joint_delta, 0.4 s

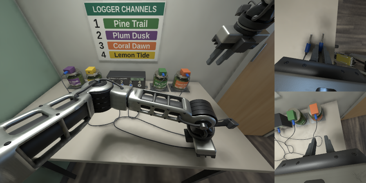R joints 113 55 -85 96 -90 94 40, 506 -282 1094, 40 0 -92, 2 -100 0, 28. L joints 79 -13 -94 88 -101 66 4, 277 -228 836, -6 -37 -93, -99 15 0, 13. Torso joints 345. Base. Camera 126 5 1229, 78 5 -63, 6 -100 0

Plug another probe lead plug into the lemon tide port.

L547609540621504536603487
